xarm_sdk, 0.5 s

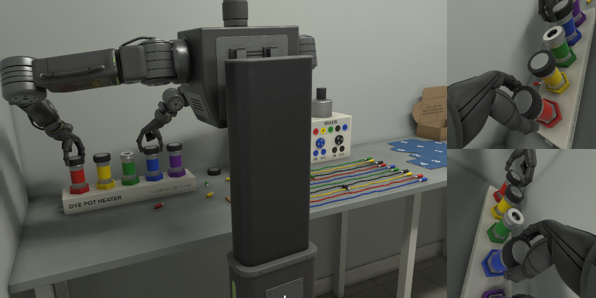R 485 146 178, -1 -2 -100, 55 84 -2, 61, tips 13 3 105, 20 76 106, 5 77 106, -8 35 49, -18 33 46. L 499 413 177, -1 2 -100, -78 62 2, 62, tips 13 -2 104, 20 -77 105, 5 -77 105, -8 -34 48, -18 -34 44. Base. Camera -825 452 528, 88 -40 -27, -43 -90 -4
right.set_servo_cartesian([485.2, 146.2, 177.5, -179.0, 0.3, 146.8])
right.set_gripper_position(646)
right.move_thumb(13.3, 2.5, 104.9)
right.move_index(20.0, 75.9, 105.5)
right.move_middle(4.8, 76.8, 105.6)
right.move_ring(-7.9, 34.7, 49.3)
right.move_little(-18.2, 33.3, 45.7)
left.set_servo_cartesian([499.2, 413.3, 177.2, 178.6, 0.4, -128.7])
left.set_gripper_position(655)
left.move_thumb(12.6, -2.2, 104.5)
left.move_index(19.8, -77.0, 105.2)
left.move_middle(4.9, -76.7, 105.3)
left.move_ring(-8.2, -34.5, 48.2)
left.move_little(-18.3, -34.3, 43.8)
base.move(0.0, 0.0, 0.0)

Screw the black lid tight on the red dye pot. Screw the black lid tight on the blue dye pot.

right.set_servo_cartesian([488.5, 146.8, 178.3, -179.9, 0.0, 196.9])
right.set_gripper_position(648)
right.move_thumb(13.5, 2.6, 104.9)
right.move_index(20.0, 76.6, 105.6)
right.move_middle(4.7, 76.5, 105.5)
right.move_ring(-7.9, 33.5, 53.9)
right.move_little(-17.8, 32.9, 49.2)
left.set_servo_cartesian([500.7, 410.7, 178.1, 179.5, 0.1, -77.3])
left.set_gripper_position(654)
left.move_thumb(12.6, -1.9, 104.4)
left.move_index(19.7, -76.7, 105.2)
left.move_middle(4.9, -76.2, 105.3)
left.move_ring(-8.2, -34.0, 52.9)
left.move_little(-17.3, -32.0, 47.8)
base.move(-0.1, -0.1, 0.0)
